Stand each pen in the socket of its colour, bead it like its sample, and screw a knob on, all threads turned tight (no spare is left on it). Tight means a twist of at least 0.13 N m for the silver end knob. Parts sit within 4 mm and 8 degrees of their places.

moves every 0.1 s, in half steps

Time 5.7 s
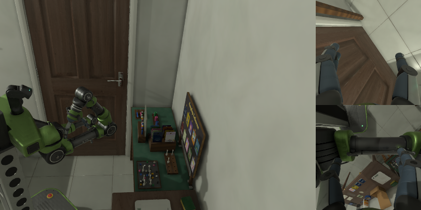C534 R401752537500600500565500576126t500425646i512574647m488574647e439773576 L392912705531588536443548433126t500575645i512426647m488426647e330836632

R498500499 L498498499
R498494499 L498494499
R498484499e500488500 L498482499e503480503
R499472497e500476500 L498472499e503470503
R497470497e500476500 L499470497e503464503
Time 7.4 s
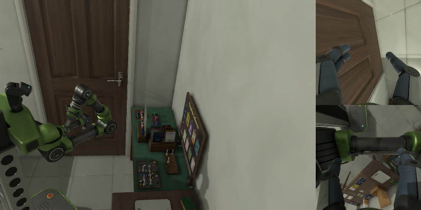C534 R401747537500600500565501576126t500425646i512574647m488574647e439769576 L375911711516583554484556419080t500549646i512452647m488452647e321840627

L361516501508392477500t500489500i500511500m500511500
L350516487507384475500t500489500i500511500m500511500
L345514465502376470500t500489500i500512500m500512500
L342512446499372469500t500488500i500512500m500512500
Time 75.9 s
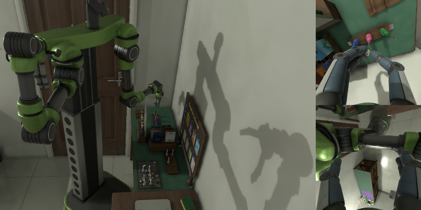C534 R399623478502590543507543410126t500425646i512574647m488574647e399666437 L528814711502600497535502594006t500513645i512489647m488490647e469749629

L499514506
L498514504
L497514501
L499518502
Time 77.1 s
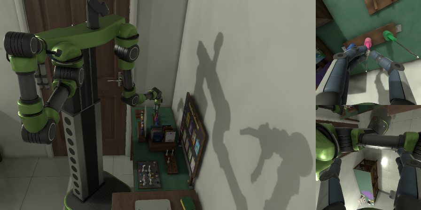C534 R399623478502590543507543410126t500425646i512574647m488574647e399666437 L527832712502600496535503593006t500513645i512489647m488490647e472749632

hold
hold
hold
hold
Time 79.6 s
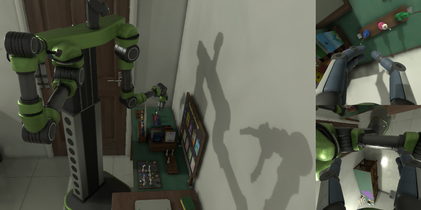C534 R400623478501590543507543410126t500425646i512574647m488574647e399666437 L536813694498599489543510590013t500516645i512486647m488485647e467750625

L483428342491516507500
L482442333493514506500
L481452331495512507500
L482462329498510506500
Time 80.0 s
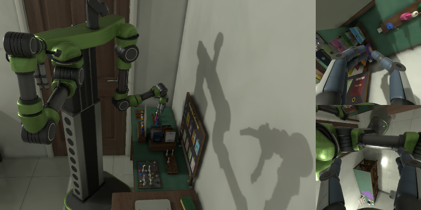C534 R399623477502590543507543410126t500425646i512574647m488574647e399666437 L533802669494599486550515585013t500516645i512486647m488485647e455749616

L483470327498510506500
L481480326500510504500
L482488325501510503500
L482498325502510501500
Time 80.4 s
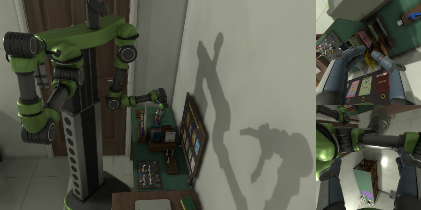C534 R399623477502590543507543410126t500425646i512574647m488574647e399666437 L530798641490599488554516583013t500516645i512486647m488485647e442747618

L482506325502508501500
L482514325503508499500
L481526326504510500500
L482540329506510496500
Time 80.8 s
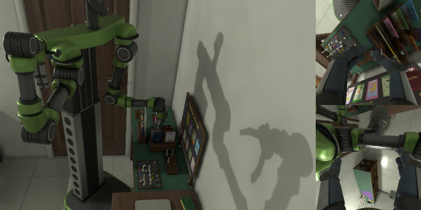C534 R399623477502590543507543410126t500425646i512574647m488574647e399666437 L528799614490599491558513580013t500516645i512486647m488485647e441746629

L483556332507510494500
L483576342506510492500
L484600356507512490500
L485622383507512488500
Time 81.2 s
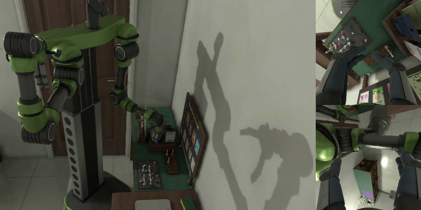C534 R399623477502590543507543410126t500425646i512574647m488574647e399666437 L526810589493600496563507577013t500516645i512486647m488485647e452748632

L489638410506512487500
L492634442503510488500
L495612467
L497578486500504496500
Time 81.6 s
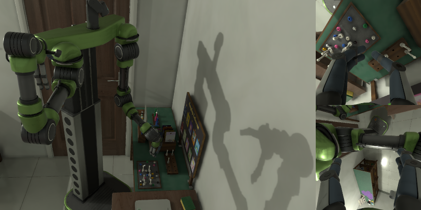C534 R399623477502590543507543410126t500425646i512574647m488574647e399666437 L524830577499600500567500574013t500516645i512486647m488485647e460749627

L497544497
hold
hold
hold
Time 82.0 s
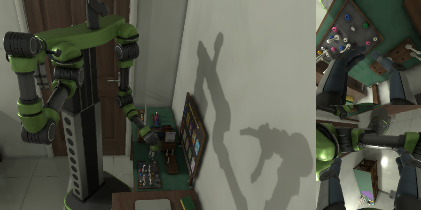C534 R399623477502590543507543410126t500425646i512574647m488574647e399666437 L524836576500600500568500573013t500516645i512486647m488485647e461750626

hold
hold
hold
L501498503
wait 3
L503510503
L505522504
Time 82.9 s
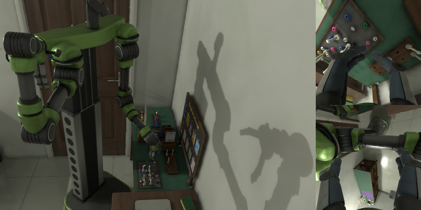C534 R399623477502590543507543410126t500425646i512574647m488574647e399666437 L524836576500600500568500573013t500516645i512486647m488485647e461750626

L505540504
L503552503
L501560503
L501562503
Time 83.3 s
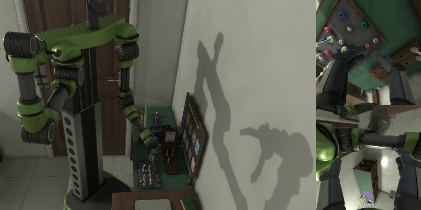C534 R399623477502590543507543410126t500425646i512574647m488574647e399666437 L525844576500600500568500573013t500516645i512486647m488485647e463750623

L500556504
L499550502
L498546504
L499540502
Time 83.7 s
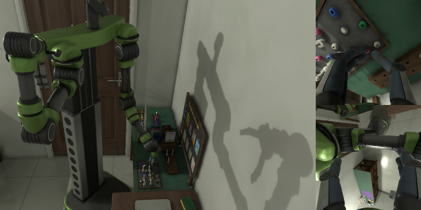C534 R399623477502590543507543410126t500425646i512574647m488574647e399666437 L525853576500600500568500573013t500516645i512486647m488485647e466750620

hold
L499514502
hold
hold
hold
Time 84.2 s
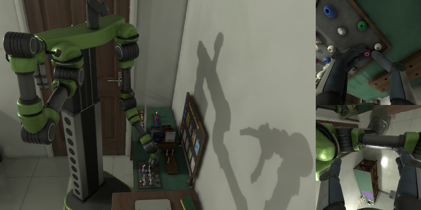C534 R399623477502590543507543410126t500425646i512574647m488574647e399666437 L525855576500600500568500573013t500516645i512486647m488485647e468749618

Lt500496500i500504500m500505500
Li500505500
Lt500496500i500505500m500506500
Lt500495500i500505500m500506499
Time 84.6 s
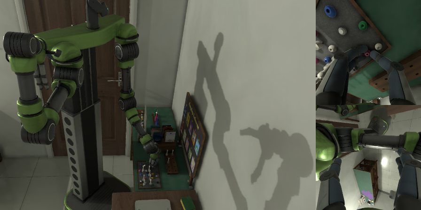C534 R399623477502590543507543410126t500425646i512574647m488574647e399666437 L525855576500600500568500573006t500512645i512490647m488488648e468749618

Lt500501500i500501500m500507499
Lt500499499i500502499m500503499
L500498504t500498499
L500482504
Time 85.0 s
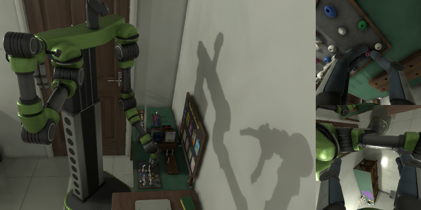C534 R399623477502590543507543410126t500425646i512574647m488574647e399666437 L525855576500600500568500573005t500513645i512491647m488489647e468749618

L500458504
L499428502
L499404502
L498386504
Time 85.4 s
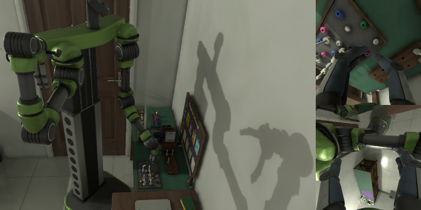C534 R399623477502590543507543410126t500425646i512574647m488574647e399666437 L525844576500600500568500573005t500512646i512491647m488489647e464750622

L500376511499500502500
L499366532498496504500
L500358555497494507500
L502352577496492509500
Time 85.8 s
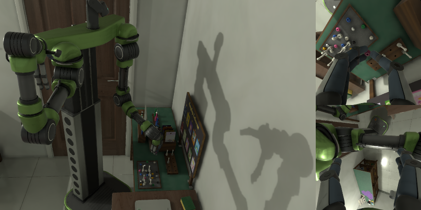C534 R399623477502590543507543410126t500425646i512574647m488574647e399666437 L525826579499600499567501574005t500512646i512491647m488489647e458749629

L503350590496492509500
L501352603494492508500
L500358611494490508500
L501366620494490508500
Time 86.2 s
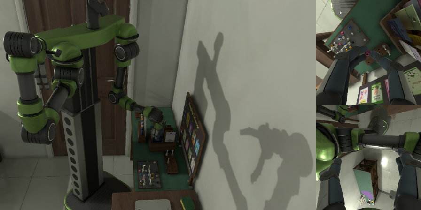C534 R399623478502590543507543410126t500425646i512574647m488574647e399666437 L526800596494600495563508578005t500512646i512491647m488489647e448748634

L501374629494490508500
L504386639493490506500
L503398649493488506500
L503416660495488502500
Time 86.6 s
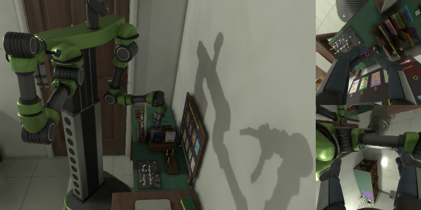C534 R399623477502590543507543410126t500425646i512574647m488574647e399666437 L526782617491599490558514581005t500512646i512491647m488489647e440746629

L502432668496488500500
L503454675496488498500
L501474679499488497500
L502498682500488496500
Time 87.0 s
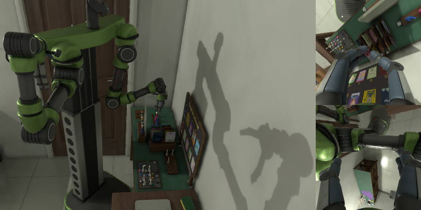C534 R399623477502590543507543410126t500425646i512574647m488574647e399666437 L527775643492599486552516584005t500512646i512491647m488489647e443747618

L502518684502488494500
L501538679505486493500
L501556675507486494500
L500572668511486494500
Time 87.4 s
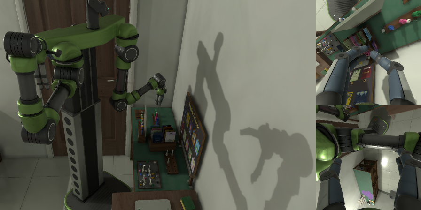C534 R399623477502590543507543410126t500425646i512574647m488574647e399666437 L527781670496599487547514587005t500512646i512491647m488489647e453749615

L500586661511486494500
L502598653513486495500
L500608646515486496500
L501614635517486496500
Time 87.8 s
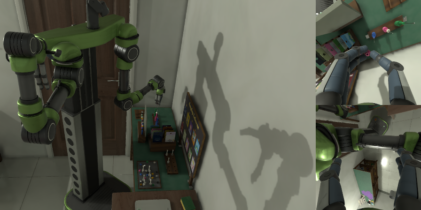C534 R399623477502590543507543410126t500425646i512574647m488574647e399666437 L528793690499600492541508591005t500512646i512491647m488489647e461750619

L500614622516486498500
L501598598513490499500
L501576574509494499500
L500548546
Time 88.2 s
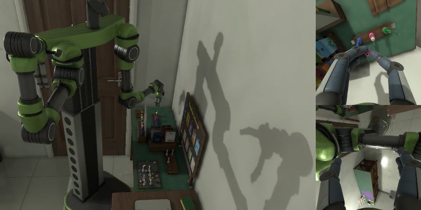C534 R399623478502590543507543410126t500425646i512574647m488574647e399666437 L528810708500600499536501593005t500512646i512491647m488489647e467750626

hold
hold
hold
hold
hold
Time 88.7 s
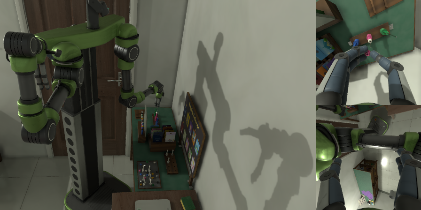C534 R399623477502590543507543410126t500425646i512574647m488574647e399666437 L528812710500600500535500594005t500512646i512491647m488489647e468749627

L497508512
L494514519
L493518521
L496516514
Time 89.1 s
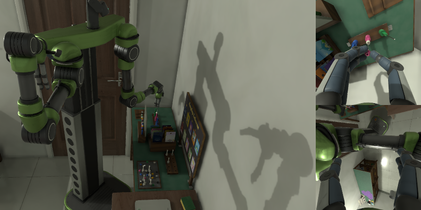C534 R399623478502590543507543410126t500425646i512574647m488574647e399666437 L527814712500600500535500593005t500512646i512491647m488489647e469749628

L497514507
L498514504
L499516502
L499518502
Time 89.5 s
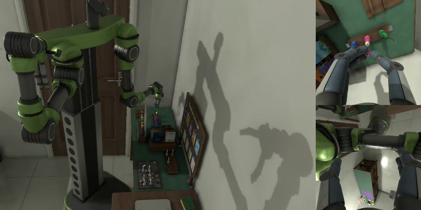C534 R399623478502590543507543410126t500425646i512574647m488574647e399666437 L527816712500600500535500594005t500512646i512491647m488489647e469749629

L499526502
L499536502
L497548501
L497556501
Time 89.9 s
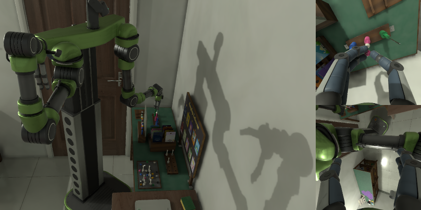C534 R399623478502590543507543410126t500425646i512574647m488574647e399666437 L527822712500600500535500593005t500512646i512491647m488489647e469749629

L497556501
L497550501
L497534501
hold
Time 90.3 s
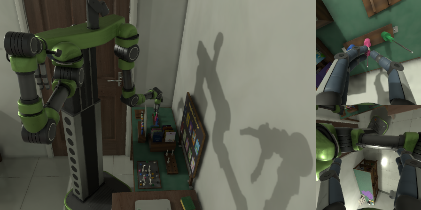C534 R399623478502590543507543410126t500425646i512574647m488574647e399666437 L527829712500600500535500593005t500512646i512491647m488489647e471749631

hold
hold
hold
Lt500499500i500501500m500501500
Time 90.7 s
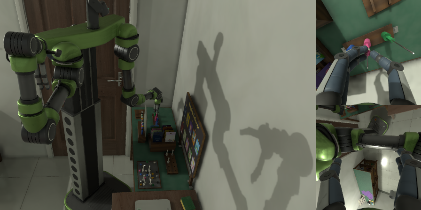C534 R399623478502590543507543410126t500425646i512574647m488574647e399666437 L527830712500600500535500594005t500512646i512491647m488489647e471749631

Lt500501500i500500501m500501500
Lt500502500i500498500m500498500
Lt500503500i500497500m500497500
Lt500503500i500496500m500496500
